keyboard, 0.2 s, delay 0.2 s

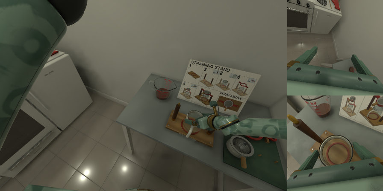R 299 569 353, -22 75 62, 94 0 33, 110. L -427 112 230, -21 67 71, 73 -37 57, 110. Base. Head 6 47. Camera 684, 0 73 68, 100 0 0

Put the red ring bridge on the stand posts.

R> d24 r24 w1 k1 e5
